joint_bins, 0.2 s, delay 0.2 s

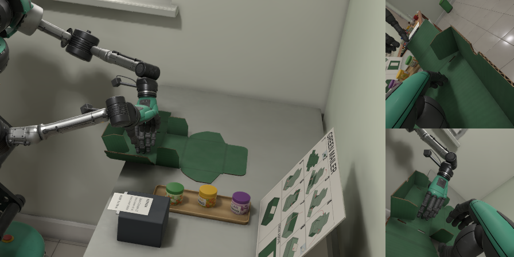R joints 58 37 -28 76 98 -78 -66, 599 -173 128, 18 33 -93, 14 92 36, 41, tips 15 20 124, 21 76 125, 4 77 125, -12 77 122, -28 79 109. L joints 67 24 -60 74 81 -65 -56, 582 12 11, 18 -1 -98, 0 100 -1, 96, tips 12 17 120, 20 -111 121, 3 -111 122, -12 -112 119, -28 -110 98. Torso joints 222. Base. Camera 841 -1755 975, -6 89 -45, 99 12 11

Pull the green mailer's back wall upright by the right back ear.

150 105 111 95 110 127 114 78 128 132 128 128 124 128 128 125 128 128 127 128 128 127 128 128 128 128 128 128 128 128 255 128 128 128 128 128 128 128 128 128 128 128 128 128 128 128 128 128 128 128
